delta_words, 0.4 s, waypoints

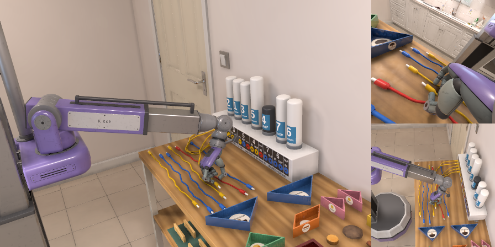R 40 753 1204, 20 96 -20, -85 7 -53, 7, tips 17 29 104, 18 66 105, 6 36 87, -9 32 79, -18 32 70. Base. Camera 767, -4 38 92, 99 11 0

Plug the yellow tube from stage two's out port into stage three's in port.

R right 8 down 12 away 2 tipaway 2 tipright 3t500500500i499499500m500500500r500499499l500500501 B500500500
